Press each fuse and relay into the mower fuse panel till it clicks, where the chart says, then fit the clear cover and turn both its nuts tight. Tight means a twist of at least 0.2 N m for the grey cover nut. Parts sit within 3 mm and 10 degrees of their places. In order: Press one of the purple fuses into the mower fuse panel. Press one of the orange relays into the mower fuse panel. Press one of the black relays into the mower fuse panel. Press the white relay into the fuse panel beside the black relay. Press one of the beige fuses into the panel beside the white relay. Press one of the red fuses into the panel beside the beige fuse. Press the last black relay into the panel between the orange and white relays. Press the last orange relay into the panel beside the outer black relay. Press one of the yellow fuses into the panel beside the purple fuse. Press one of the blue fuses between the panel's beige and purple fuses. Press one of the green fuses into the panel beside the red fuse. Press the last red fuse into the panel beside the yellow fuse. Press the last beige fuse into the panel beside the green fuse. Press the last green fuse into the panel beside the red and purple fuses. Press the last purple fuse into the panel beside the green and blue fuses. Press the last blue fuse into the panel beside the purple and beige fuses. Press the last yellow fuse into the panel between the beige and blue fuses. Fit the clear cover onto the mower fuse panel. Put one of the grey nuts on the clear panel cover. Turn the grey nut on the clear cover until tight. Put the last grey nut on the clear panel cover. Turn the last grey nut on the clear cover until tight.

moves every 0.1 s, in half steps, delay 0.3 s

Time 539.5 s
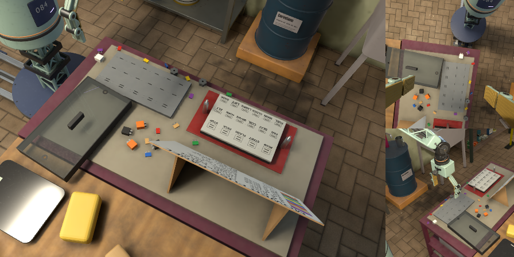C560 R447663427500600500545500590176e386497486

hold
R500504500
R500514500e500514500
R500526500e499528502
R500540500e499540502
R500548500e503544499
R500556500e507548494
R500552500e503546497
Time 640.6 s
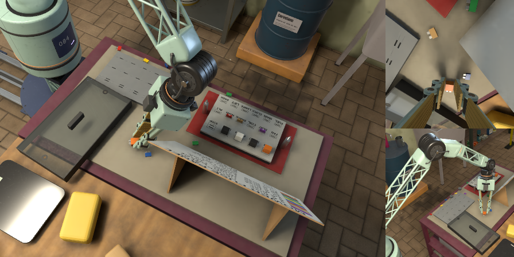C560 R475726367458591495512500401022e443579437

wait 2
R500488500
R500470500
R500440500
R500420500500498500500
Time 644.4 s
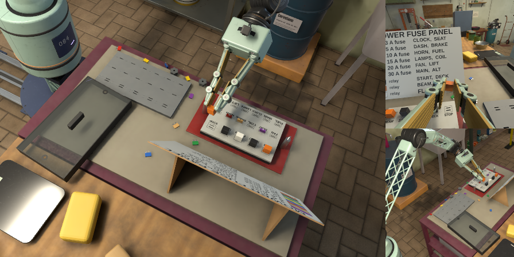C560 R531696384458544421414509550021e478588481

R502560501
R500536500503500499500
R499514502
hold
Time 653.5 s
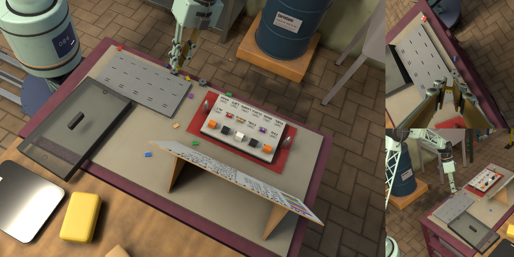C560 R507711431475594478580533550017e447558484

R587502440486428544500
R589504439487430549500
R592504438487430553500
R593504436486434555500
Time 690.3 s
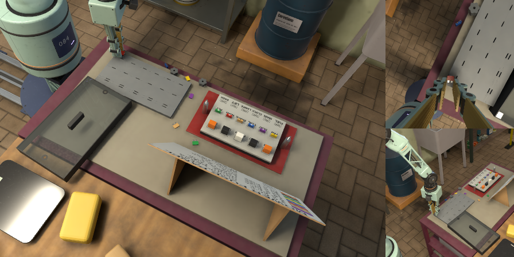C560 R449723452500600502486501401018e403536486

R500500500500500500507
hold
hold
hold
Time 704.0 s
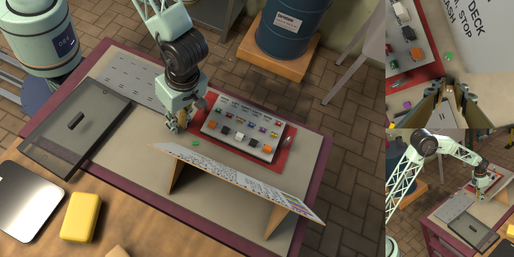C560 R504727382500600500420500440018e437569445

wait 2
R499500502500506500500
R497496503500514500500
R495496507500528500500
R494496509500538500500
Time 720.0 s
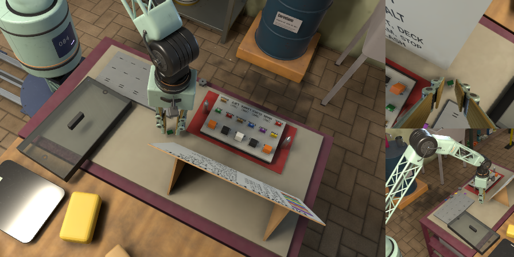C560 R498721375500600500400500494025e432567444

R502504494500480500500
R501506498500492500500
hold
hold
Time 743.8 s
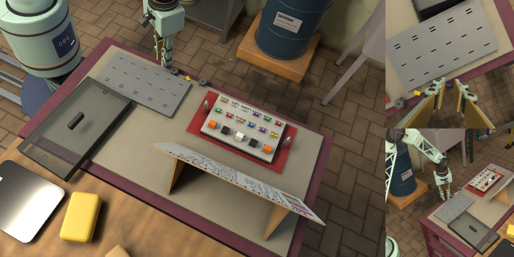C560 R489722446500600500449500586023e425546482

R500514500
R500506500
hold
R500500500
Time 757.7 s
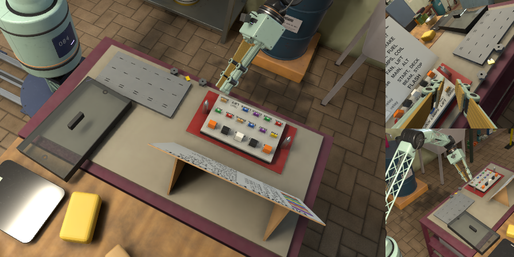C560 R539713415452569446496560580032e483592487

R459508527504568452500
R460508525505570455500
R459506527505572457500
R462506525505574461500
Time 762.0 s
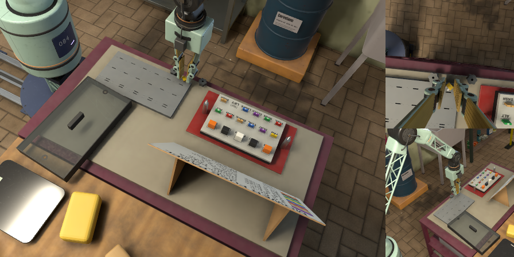C560 R507723428500600500589500454023e436555471

R502502501500500500508
hold
hold
hold
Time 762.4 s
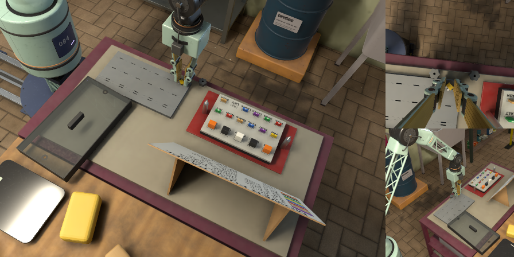C560 R507724427500600500589500454023e437555471

hold
R500500500
R500494500500502500500
R500486500500506500500
R502476501500520500500
R506474500500536500494
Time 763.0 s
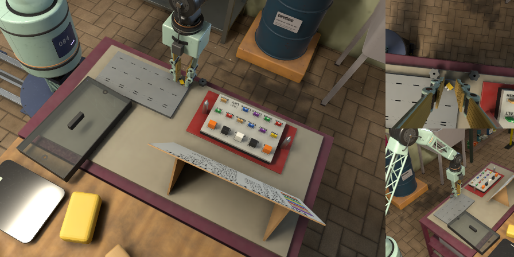C560 R507724427500600500589500454031e436555471

R509476499500556500500
R511480500500568500500
R509488499500568500500
R509494499500558500500
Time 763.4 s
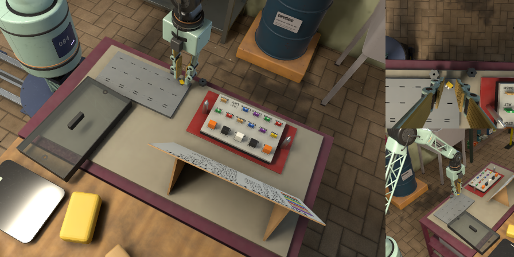C560 R508719427500600500579500438028e434554473

R505502498500538500500
R503504499500522500500
R500506500
hold
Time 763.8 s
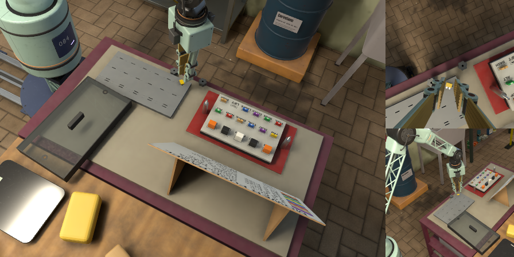C560 R509717427500600500544500410025e435554473

hold
hold
R500506500
R500514500
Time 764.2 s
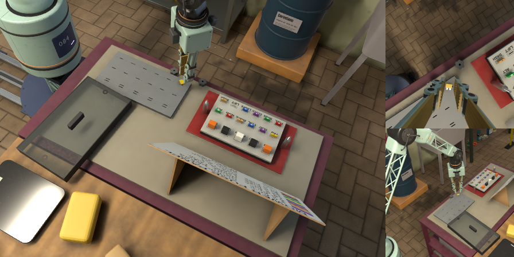C560 R509718427500600500538500408025e435554473

R499524502
R499528502
R499524502
R500516500
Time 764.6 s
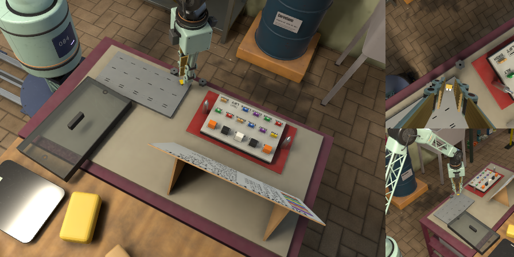C560 R509720427500600500539500408025e436554473

hold
R501502498
R500502500500500500475
hold
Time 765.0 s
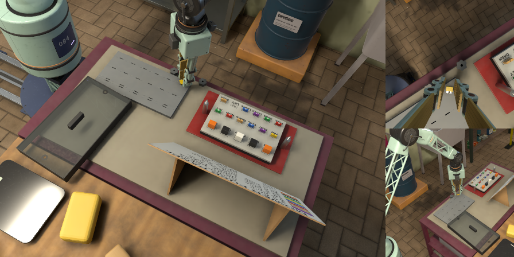C560 R509724427500600500539500408025e438556471

hold
hold
hold
hold
hold
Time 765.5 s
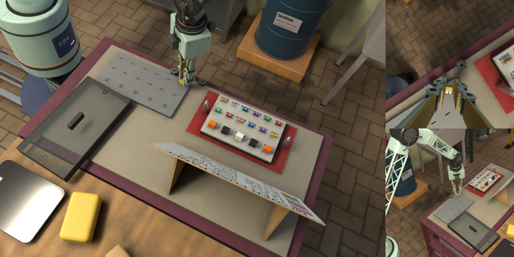C560 R509724427500600500539500408018e438556471

hold
R500488500
R500474500
R501452498500498500500
R503440497499494502500
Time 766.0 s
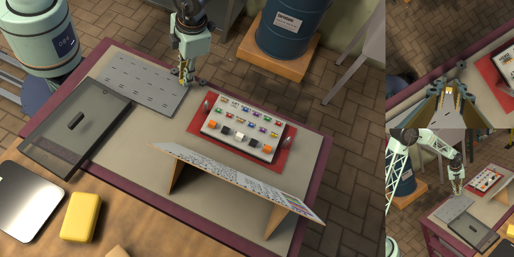C560 R509724427500600500539500408017e438556471

R508440497499478508500
R515452495498462514500
R522476489498444521500
R527492487498430525500
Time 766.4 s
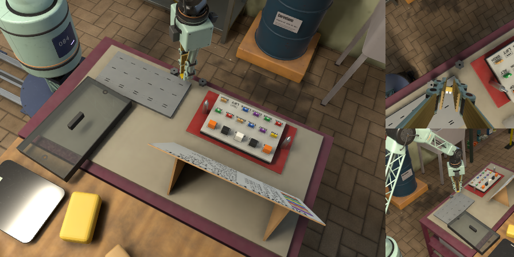C560 R510714427500600499542500409017e434553474

R529504486499422530500
R530506484498420532500
R530506484500420532500
R530504484502420533500
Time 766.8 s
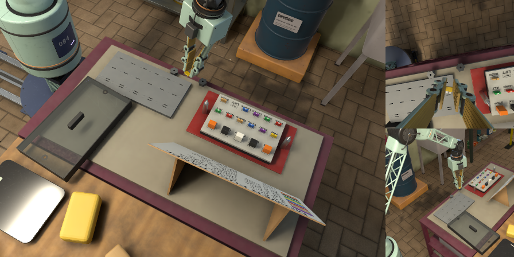C560 R515709424484599495579510440017e443558475

R532506485503422536500
R532506485502422538500
R532506485504424538500
R529504486505424541500
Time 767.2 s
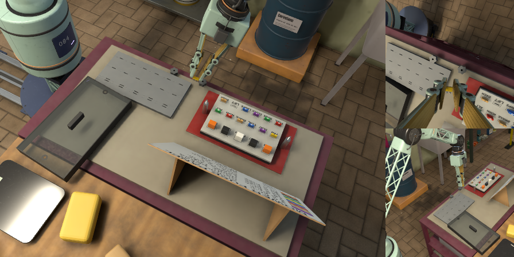C560 R521709421468593484595531491017e457568476

R530504484506426543500
R532504485506426548500
R535506484508428551500
R535506484507430552500
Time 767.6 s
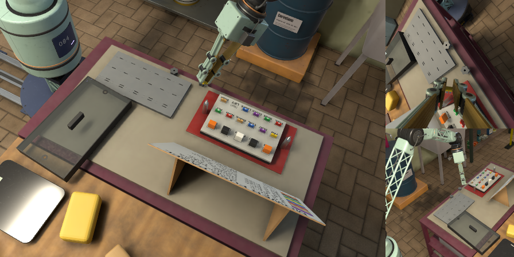C560 R527709418456584469574554540017e469578479

R533506483506434554500
R533504483507436557500
R535504484506438561500
R535504484507438563500
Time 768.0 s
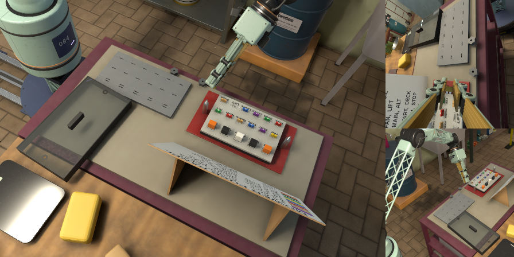C560 R534710414447570451525567570017e481590484

R535504484505442567500
R535504482505446569500
R537504483502450570500
R537506483500452574500
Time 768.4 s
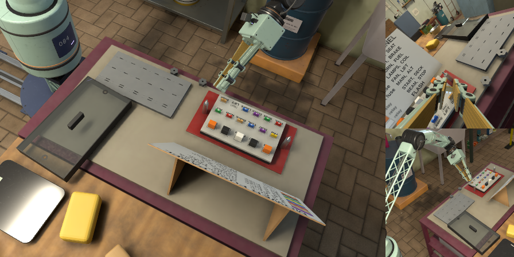C560 R540710411445551433466559573017e491602490

R539508483500456574500
R537510483497462572500
R529516486496472559500
R521524491495480543500
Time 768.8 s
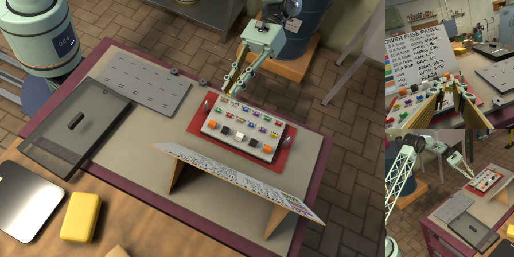C560 R548711407450527418422527557017e499615494

R510524496498488525500
R505522498
R500512500501498503500
hold
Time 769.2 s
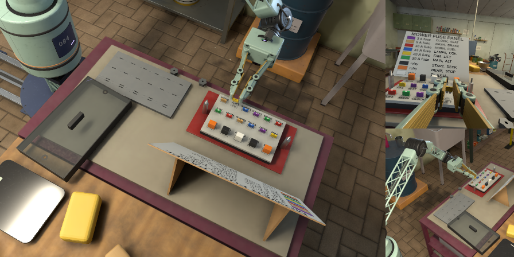C560 R552714405456511411410501544017e504625495

hold
R500500500501500498500
hold
hold
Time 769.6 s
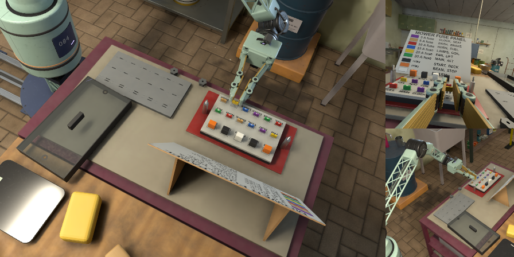C560 R552716405457510410410499543017e504626495

R501504498
R499506497
R499508497
R498508499
R500510500
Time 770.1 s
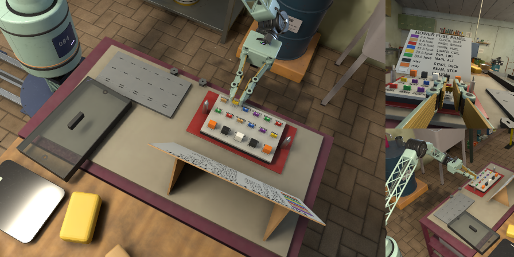C560 R553716405457511410410500543017e504626495

R500510500
R500516500
R500522500
R500526500
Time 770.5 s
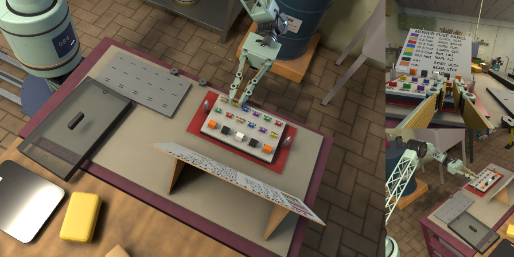C560 R552718404457510410410500543017e505628495

R501528498
R501528498
hold
hold
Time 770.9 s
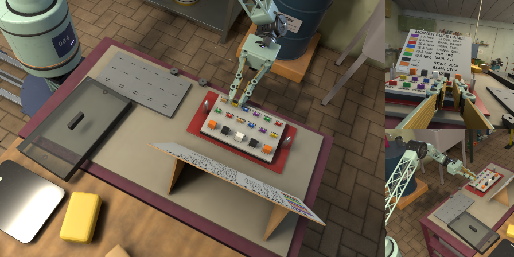C560 R552719405457509410410500543017e506630495

R499510497
R499502497507500499510
R499500497504500500508
hold
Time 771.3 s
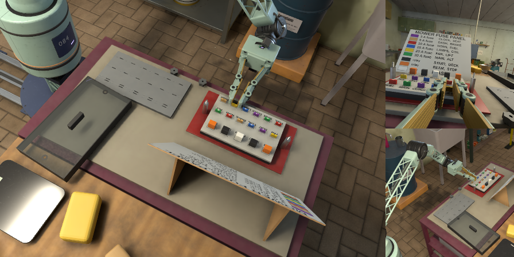C560 R552720405457508410410501543017e506631495

hold
R502496501
R502490501
R497478501
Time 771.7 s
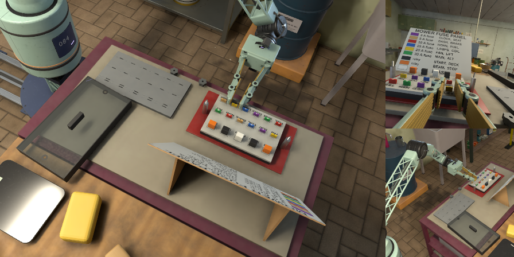C560 R552720404457510410410500543026e505629495

R488464502504502500500
R474454505512506503500
R444456510523512507500
R412464514535518510504
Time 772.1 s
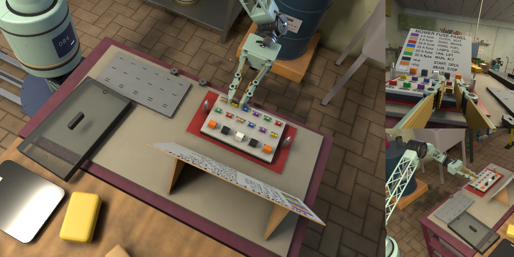C560 R552718404457510410410500543026e505628495

R380478518550522510500
R361492519559526509500
R349498516563528504500
R352500513565528498500
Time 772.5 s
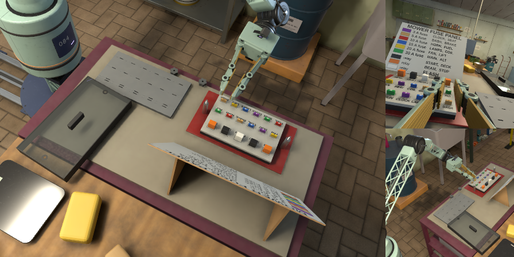C560 R539709407450523417414487549026e494606493

R352498509563526493500
R355498502561524488500
R363500492557522482500
R367496483553520476500
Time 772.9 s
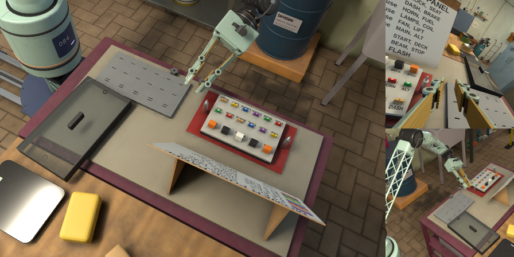C560 R509708410438552441421464550030e474582484

R376498476548516472500
R385498470540514471500
R396498464534514470500
R404498461527512472500
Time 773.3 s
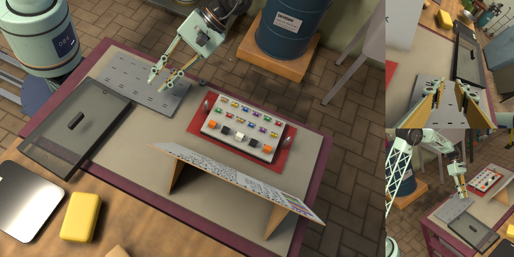C560 R481708409442576471421457544030e448563472

R410496457520510471500
R415498455515508469500
R417496449512508470500
R418498447508508471500
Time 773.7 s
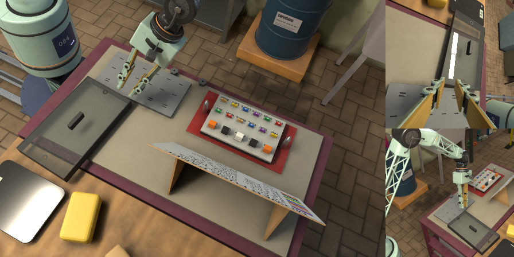C560 R460708402458590493416465542030e424552463

R421498444503508471500
R420498442501508472500
R426502444498508473500
R431504446495508476500
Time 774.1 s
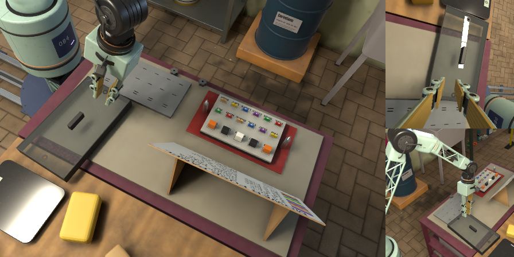C560 R445708393476597502413478544030e408547459

R449506462493508484500
R473508476495504491500
R490508492
hold
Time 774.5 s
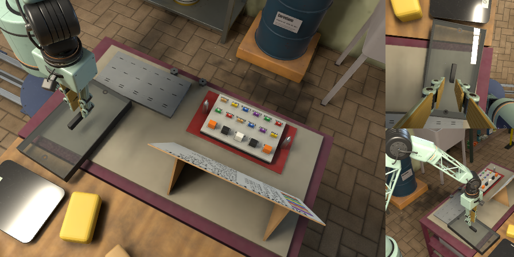C560 R427708380498600502413497550030e389543455

hold
hold
R502506501
R503512499
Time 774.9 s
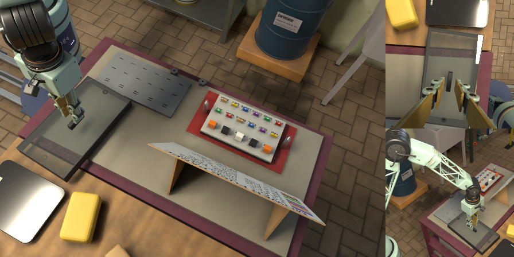C560 R425709378501600500414500551030e388543455

R503522499
R503528499
R502530501
R500528500
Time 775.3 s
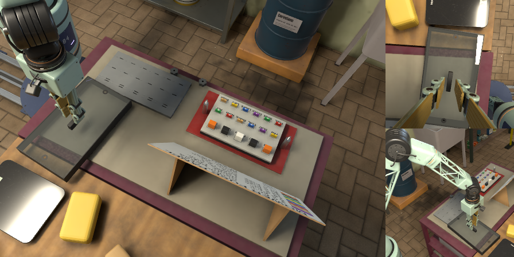C560 R425711378500600500414500551030e389544453

R499520502
R499514502
R500506500
hold
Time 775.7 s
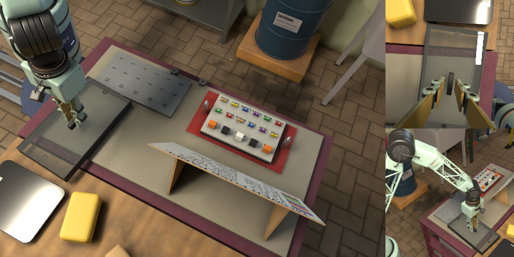C560 R426717378500600500414500551030e391546450

hold
R500500500499500502470
hold
hold
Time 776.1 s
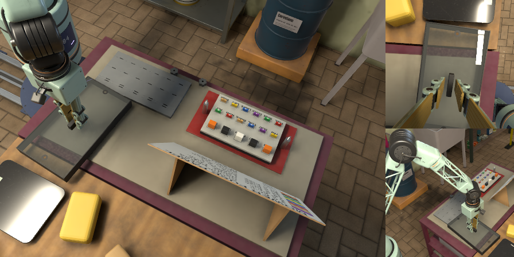C560 R426718378500600500414500551030e391546449

hold
hold
hold
hold
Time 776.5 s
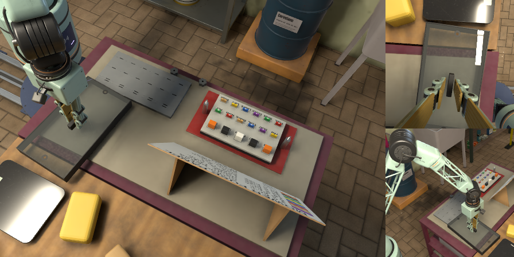C560 R426718378499600500414499551013e391546449

hold
hold
hold
R500498500
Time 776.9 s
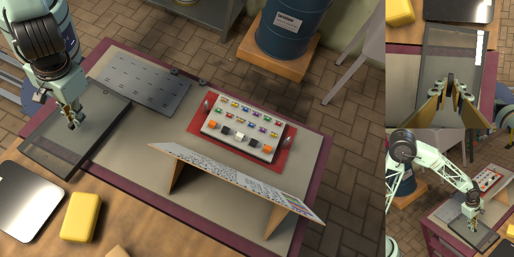C560 R426718378499600500414499551013e391546449

R499486502e497484501
R500470500e499468502
R500452500e497454503
R500442500e494450509
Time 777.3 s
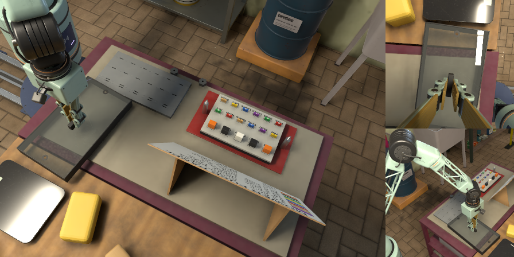C560 R425717378499600500414499551013e391545450

R500446500e495452507
R500454500e497456501
R500458500e500456500
R500456500e500456500
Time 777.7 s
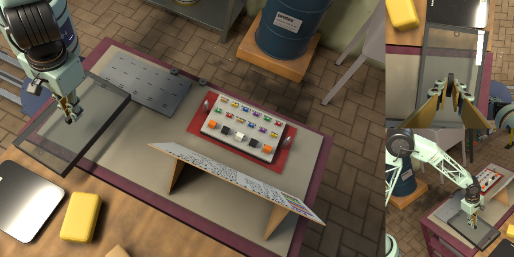C560 R425706378499600500414499551013e391536451

R500456500e499456502
R500460500e500458500
R500458500e500456500
R500462500e501458498
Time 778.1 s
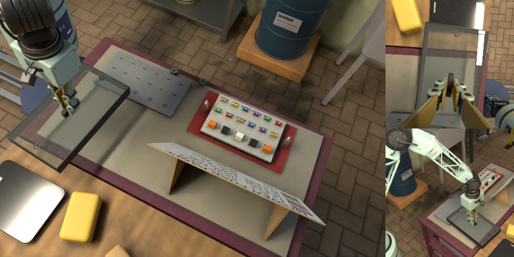C560 R426698378499600500414499551013e391527451

R500470500e503462493
hold
hold
hold
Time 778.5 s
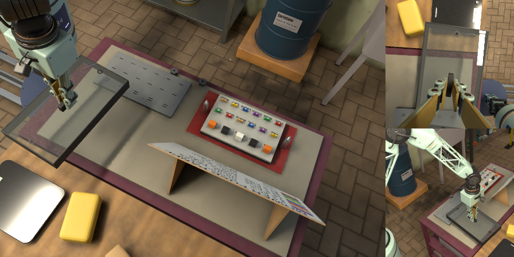C560 R426690378499600500414499551013e391519450

hold
hold
R507498503500506500500
R514498508500514500500
